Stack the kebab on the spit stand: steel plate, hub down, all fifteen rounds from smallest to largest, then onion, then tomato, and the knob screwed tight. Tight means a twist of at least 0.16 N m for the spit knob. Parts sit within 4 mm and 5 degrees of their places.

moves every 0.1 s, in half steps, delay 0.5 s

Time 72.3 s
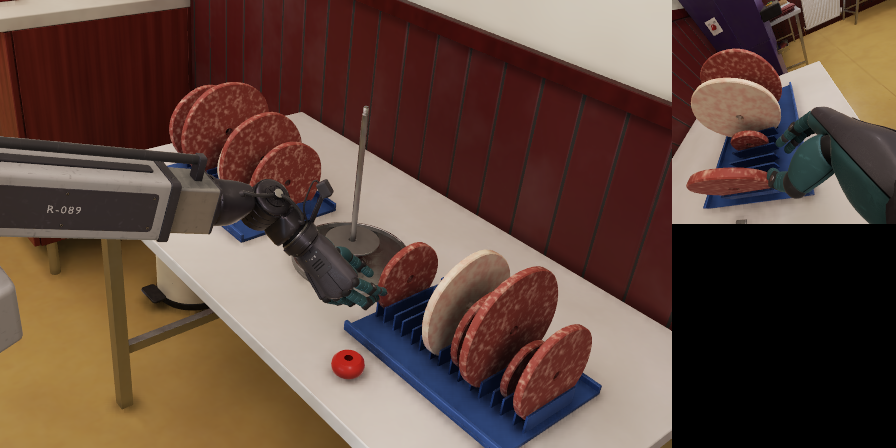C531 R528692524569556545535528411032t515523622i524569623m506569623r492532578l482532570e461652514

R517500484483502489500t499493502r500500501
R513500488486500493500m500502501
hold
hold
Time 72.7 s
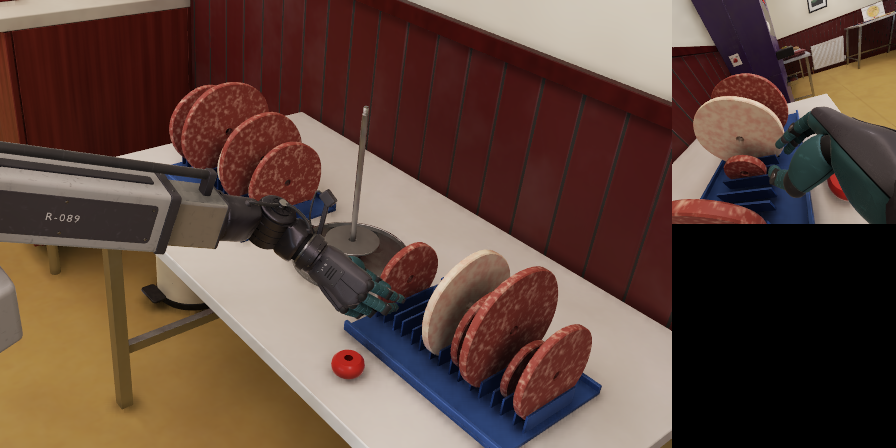C531 R534691515576556531537501407026t516526622i523567623m506568623r492532578l482532571e464658513

R500500500
hold
hold
R507506508
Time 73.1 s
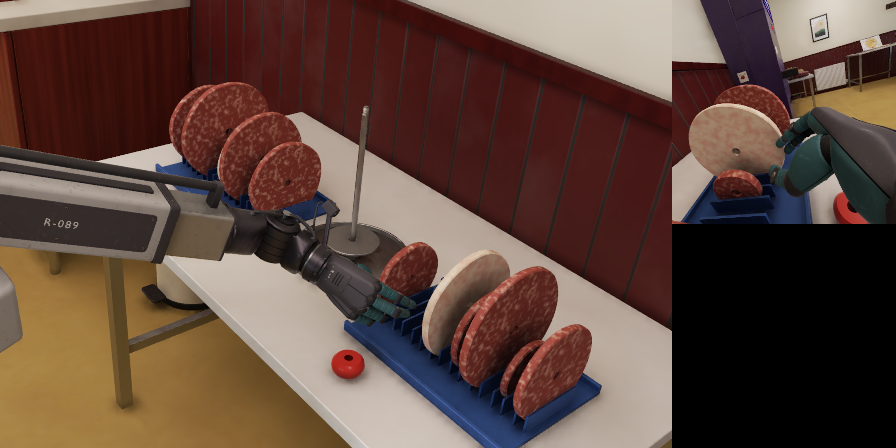C531 R539691510581554522536483408026t515527622i523569623m506568622r491531578l481532571e466663512

R518516518
R528524525
R531526527498500499500
R531528527
R531530527500500500500
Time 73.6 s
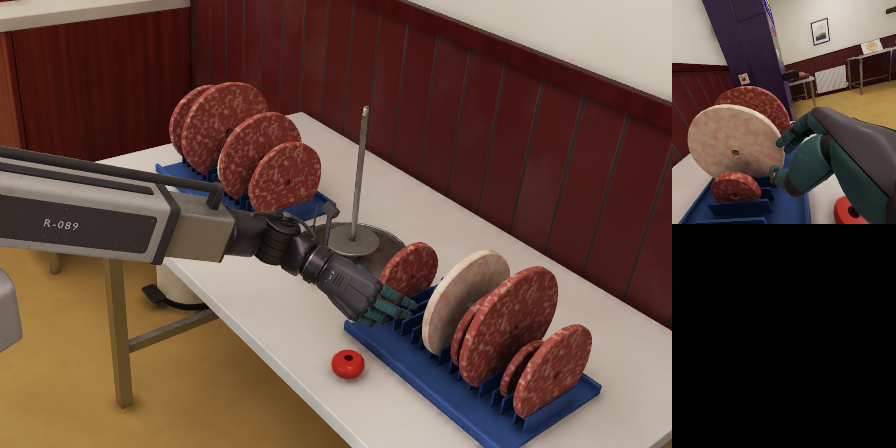C531 R539691510582554521536481409027t515527622i523569623m506569623r492531578l481532571e466663511

R529528526
R528524523
R526520520
R521518515
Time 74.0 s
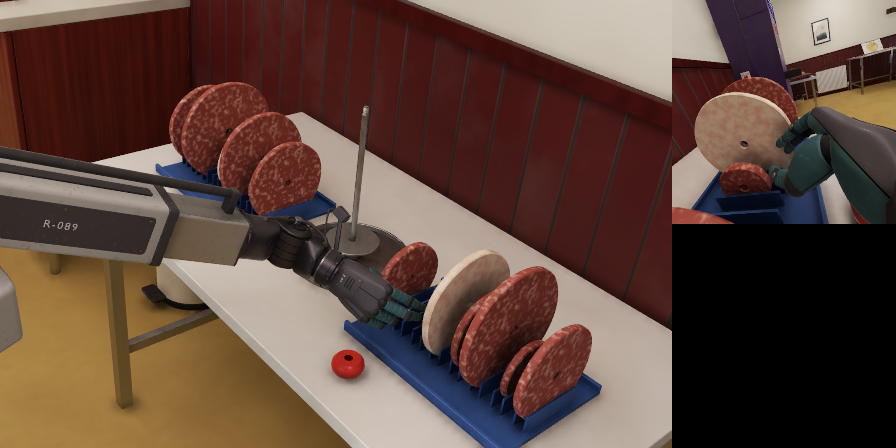C531 R545696514582553521536480409027t515527622i523569623m506569623r492531578l481532571e471667516

R512512511
hold
hold
hold
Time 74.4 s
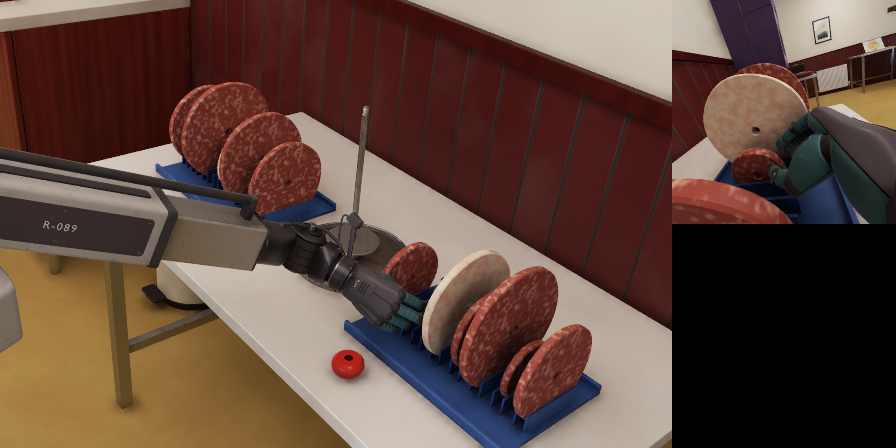C531 R551701519582553521536481409027t515527622i523569623m506569623r492531578l481532571e477672521

hold
hold
R502498501
hold
hold
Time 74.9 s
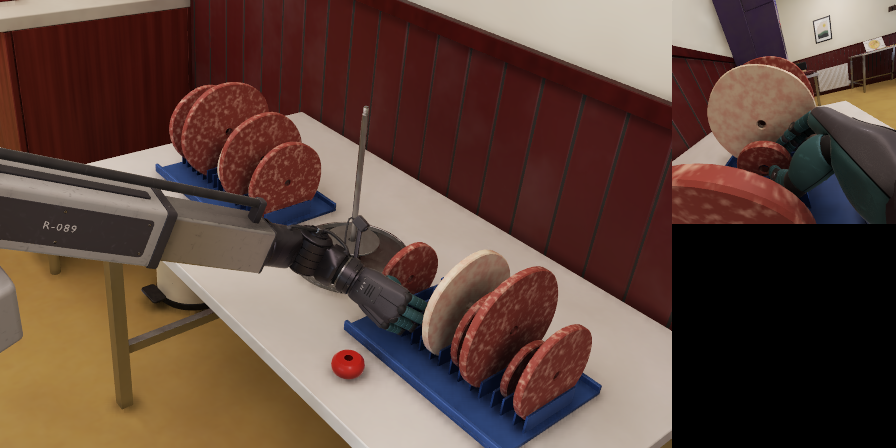C531 R553703521582553521536481409027t515527622i523569623m506569623r492531578l481532571e480675523

Rm500499500
R499500502t500504500i500496500m500496500
Rt500505500i500495500m500495500
Ri500495500m500495500
Rt500504501i500495500m500495500
Rt500503500i500495499m500494500
Rt500504500i500499500m500499500
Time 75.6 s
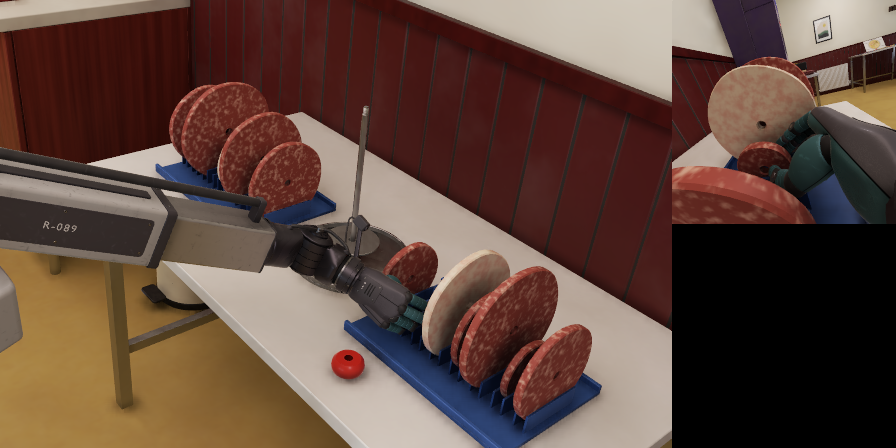C531 R553703521582553521536481409027t515527622i523569623m506568623r492531578l481532571e480675523

Rt500505499i500501500
Rt500505498i500499500m500495498l501501500
Rt501515494i499491498m499488495r500499496l501500497
Rt503524488i498484495m499483492l502499496
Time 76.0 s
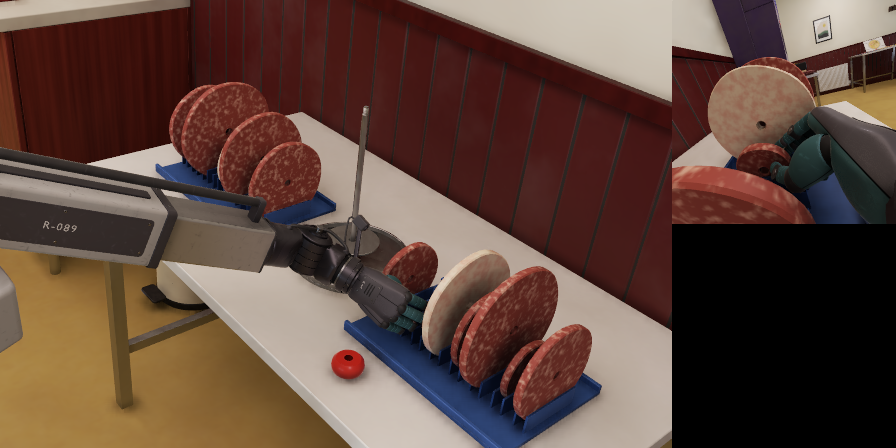C531 R553703521582553521536481409016t515532622i524563623m506563623r492531578l481532571e480675523

Rt504526487i497485495m499483492r500499496l502499496
Rt504527487i497486496m499483492r500499496l502500496
Rm499483492r500499496l502500496
Rt504526488r500499496l501499496
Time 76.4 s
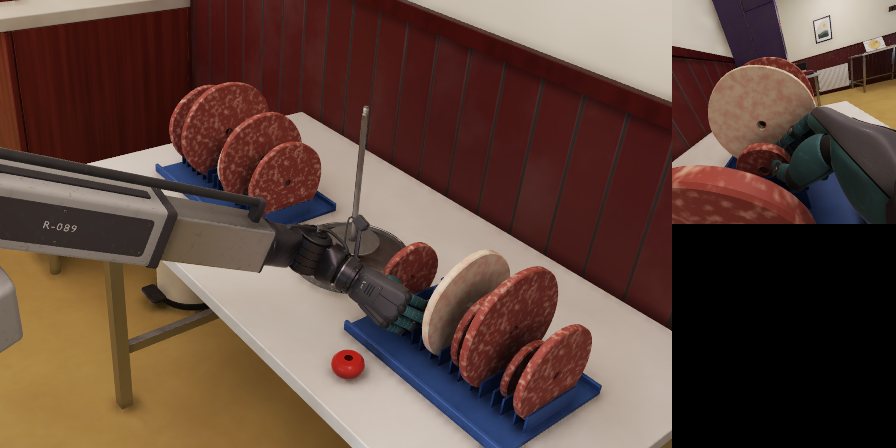C531 R553703521582553521536481409013t515535622i524563623m506563624r492531578l482532571e480675523

Rt504526487r500499496l501499496
hold
Rr500499496l500500497
Rr500499496
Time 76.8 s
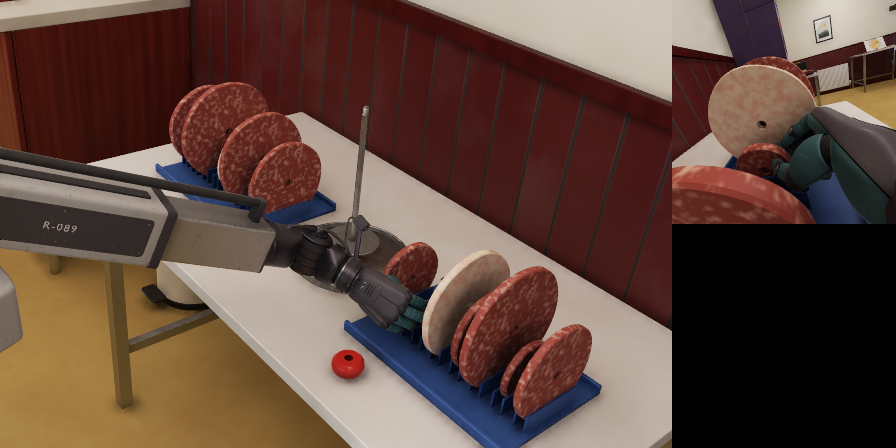C531 R553703521582554521536481409009t515536621i523561622m506561623r492530574l483531565e480675523

hold
R495494497500500500500r500500496l500501498
R488486492502496501500
R479474485504494502500
R473464477504492504500
R470460476504492504500i499488496r500501498
R470460476504494502500
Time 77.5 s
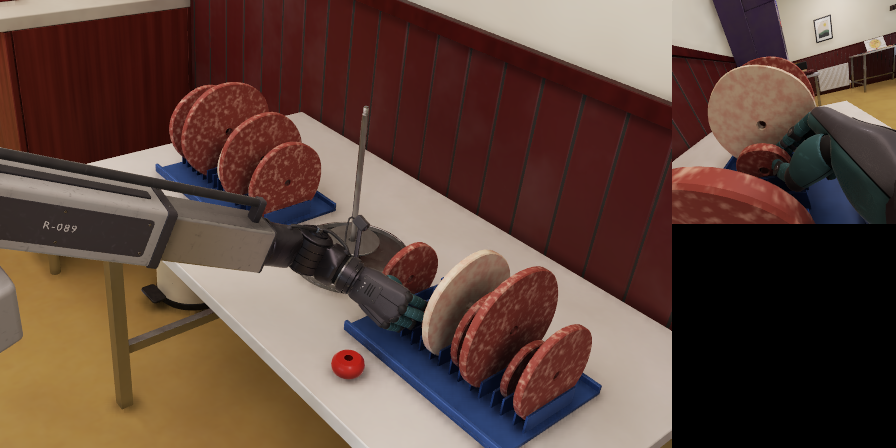C531 R553703521582554521537481409009t515536621i522560622m508560623r492528568l483530559e480674523

R466452478504498500500
R459438484508500502500t504528486i499489497m498486493
R456422502521504504500
R461414525533506506500
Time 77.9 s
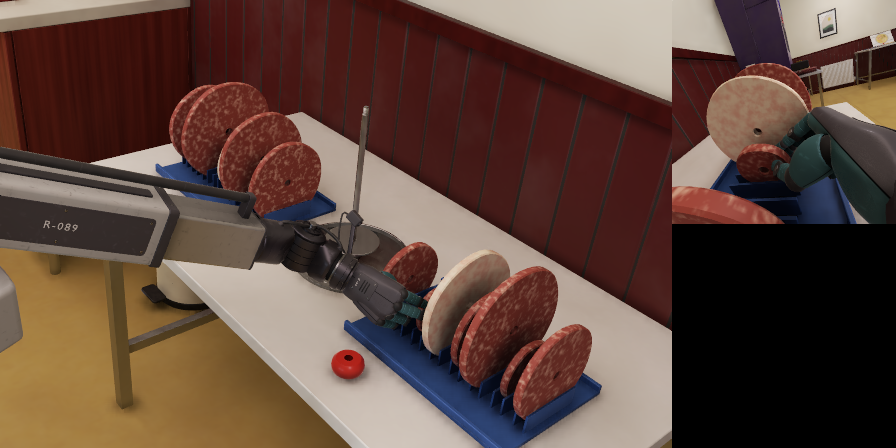C531 R549698518579555526541484410009t515535622i522558622m508559623r492528565l483531557e476669517

R468410542540508509500
R475412550544508511500
R481418555547506513500
R484422557548506515500
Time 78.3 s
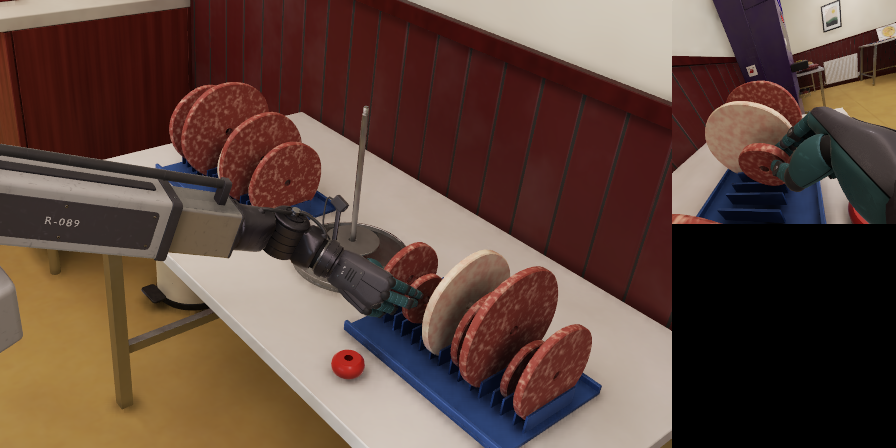C531 R541688514578555531543488411009t516535622i523558622m507558622r492529564l483531556e468658511

R484424562547504517500
R484426566547502517500
R485430569547502517500
R483430572547502517500
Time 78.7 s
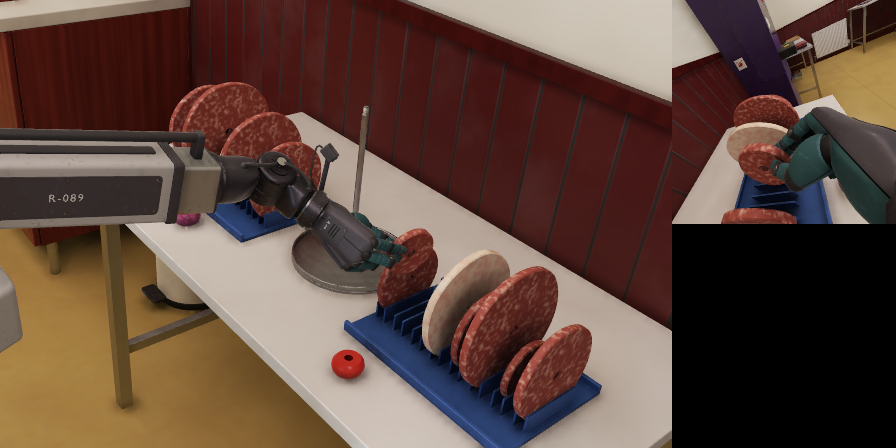C531 R534671519577551539539511409008t516534622i524558622m507558622r492529564l483531556e462639513

R483432572546502519500
R482432571545500521500
R483436572545498521500
R483440574547498522500
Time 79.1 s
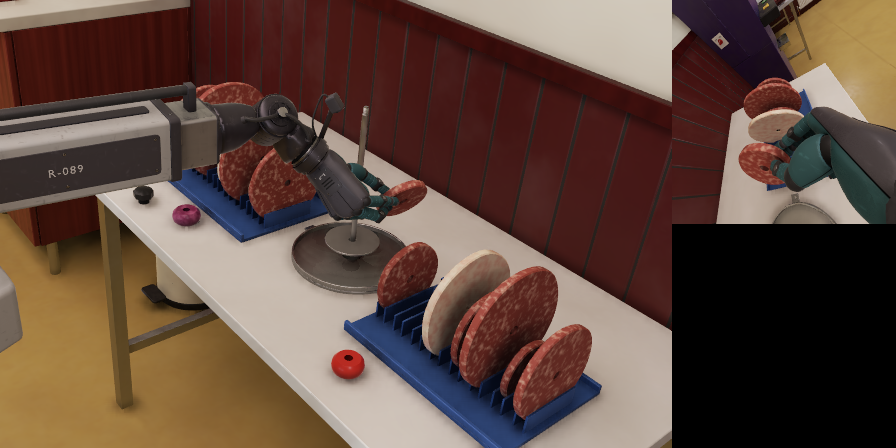C531 R530655531573544552532545417008t516534622i524558622m507558622r492529564l483531556e461621516

R481450578545498525500t503529485i498491497m498487494
R479466581543498526500
R476482582538498526500
R476498578533496523500
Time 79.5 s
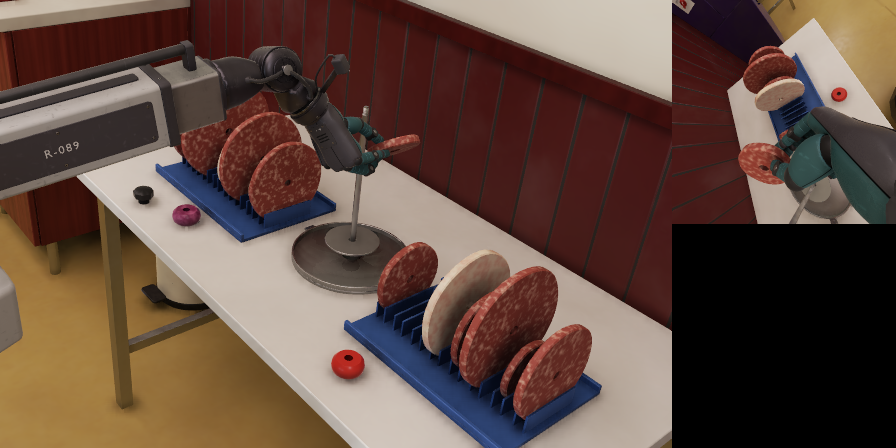C531 R526638548569533565520577439008t516534622i524558622m507558622r492529564l483531556e462606520

R483506561524496519500
R490508542518498514500
R494506524509498509500
R497506514504498504500
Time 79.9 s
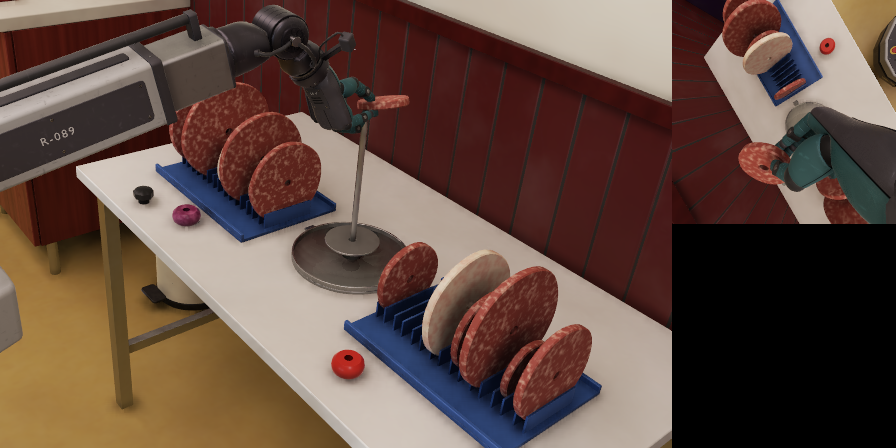C531 R521628564564523574505594466008t516535622i524558622m507558622r492529564l483531556e465596524

hold
hold
hold
R500514500504500500500
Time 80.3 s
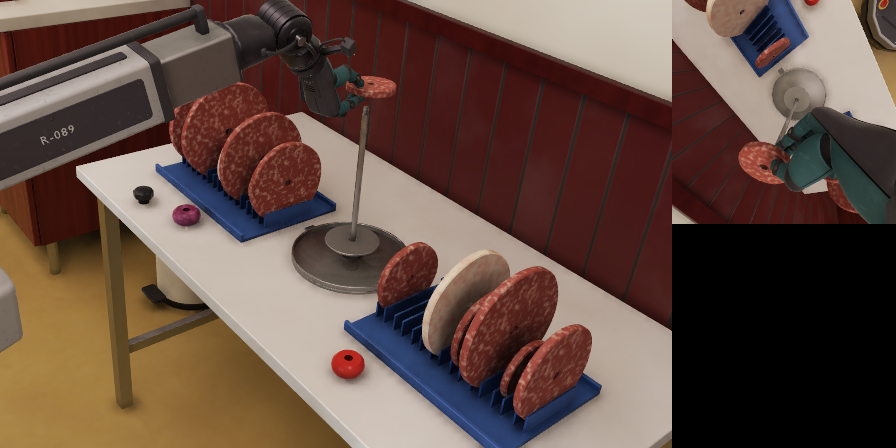C531 R517627576560518578493598483008t516535622i523558622m507558622r492529564l483531556e466597529

R499526497508500497500
R499530497
R501528498503500499500
R502526501
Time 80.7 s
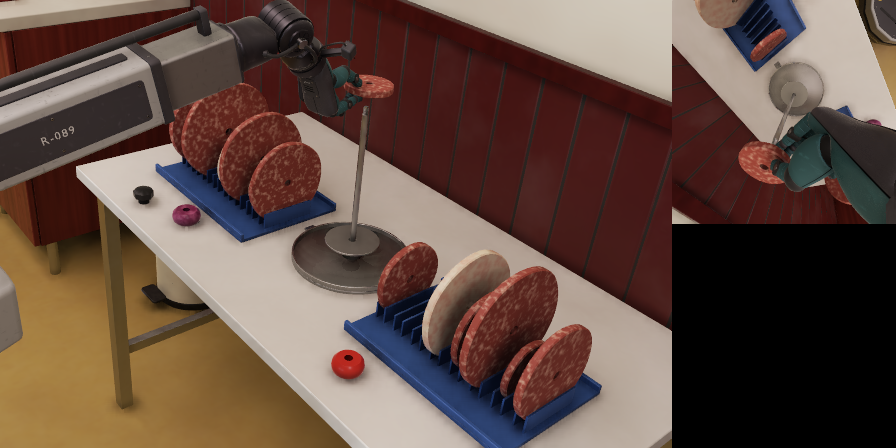C531 R516628578559517579490599486008t516535622i523558622m507558622r492529564l483531556e466597530

R502524501t502529486
R502522501
R500526500
R500540500
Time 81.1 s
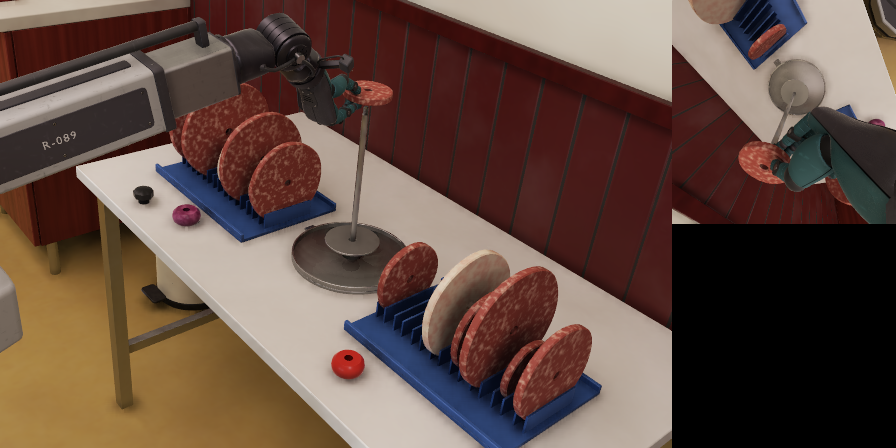C531 R516631578559514579491599490008t516535622i523558622m507558622r492529564l483531556e465602528

R500560500
R502580501
R502594501
R500602500
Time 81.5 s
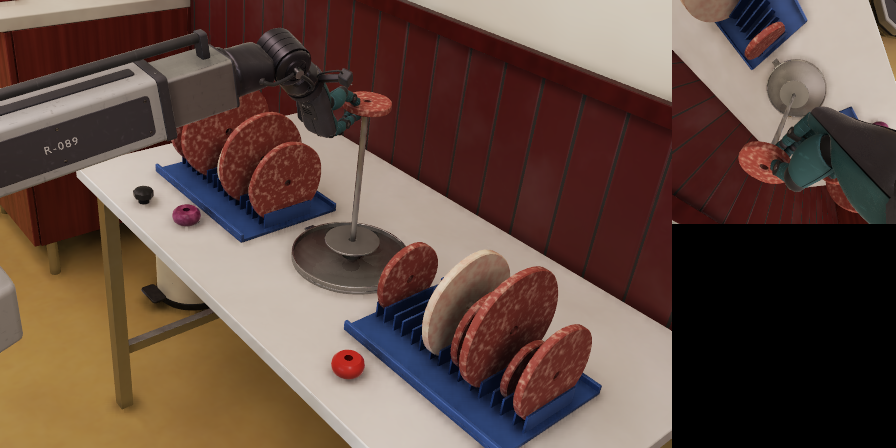C531 R516637578559513579491599490008t516535622i523558622m507558622r492529564l483531556e466606528

R500604500
R500602500
R500602500
R500602500496500503500
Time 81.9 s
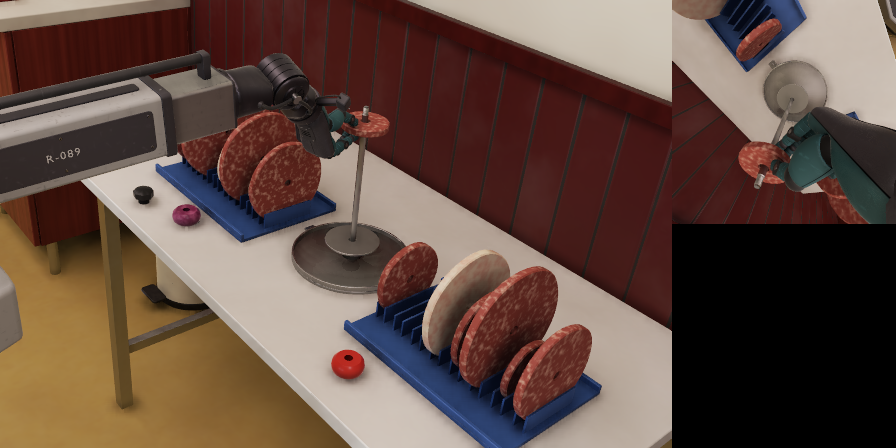C531 R516649578559513579492599490008t516535622i523558622m507558622r492529564l483531556e465616528

R500600500490500506500
R502588501486500511500
R502572501482500513500t501529485m498488495
R502552501486500511500
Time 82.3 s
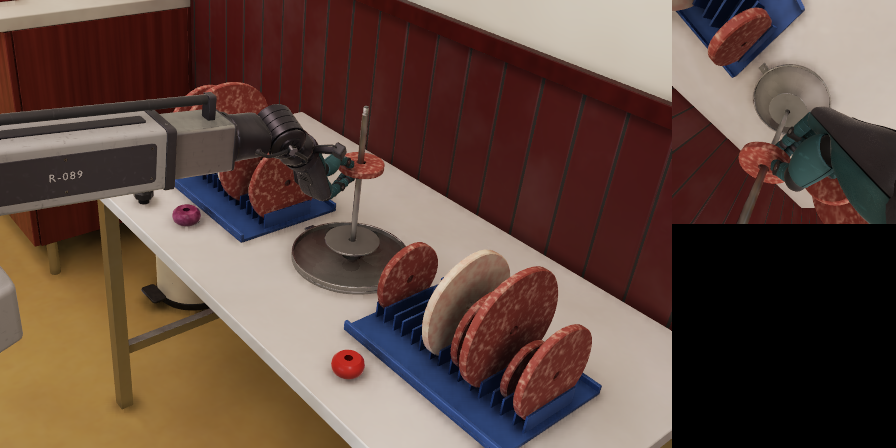C531 R516671578559512579492599491008t516535622i523558622m507558622r492529564l483531556e465634528

R501536503492500507500
R499518502
hold
hold
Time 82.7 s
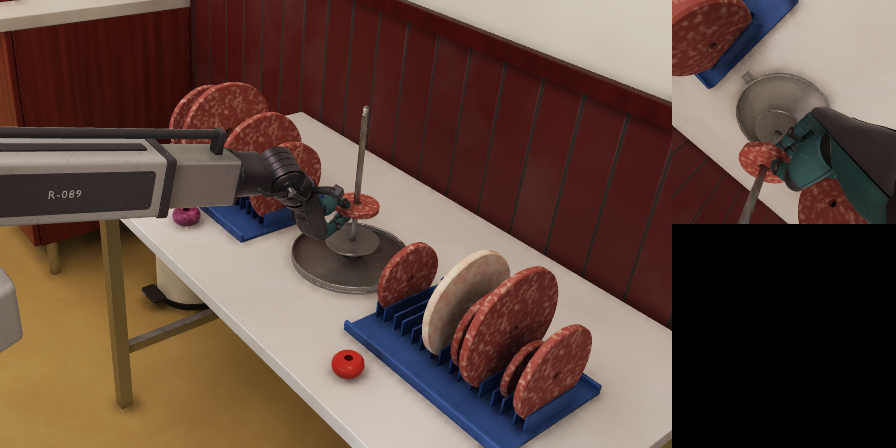C531 R516691578559519579488598485008t516535622i523558622m507558622r492529564l483531556e467649530

R502500501
R500500500t502522490i499493498m500490496
R496502494t500508497i500497499m500497499
R491504487t500499500i500501500m500501500r500500499
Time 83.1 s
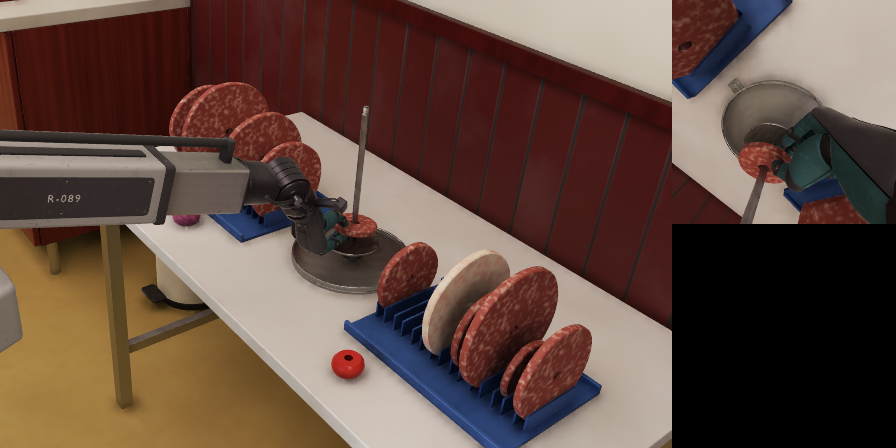C531 R516700578558527577483596479008t515535622i523558622m505559623r492529564l483531556e469653532

R487506482r500500501
R484504478i500501500r499500500
R485508481t500500499i500501500m500501499r500500499
R487512482t500497500i500503501m500503500r500500499
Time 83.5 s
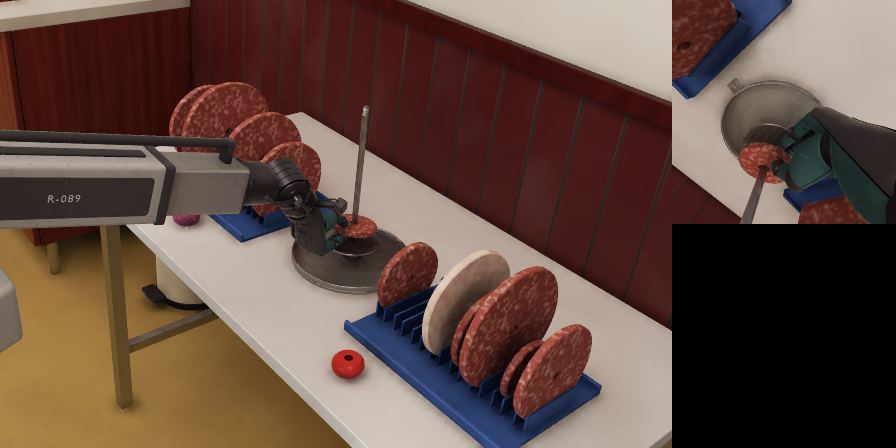C531 R516700578558527577483596479009t515535622i523558622m505559623r492529564l483531556e469653532

R483510480498500499500t500494500i500506501m500507500r500500503l500500506
R471502481496498498500t500493500i500507500m501507500r500499506l500500509
R445490494490490493500i500505500r499501509l500499508
R419482513483482485500i500503500l500501505
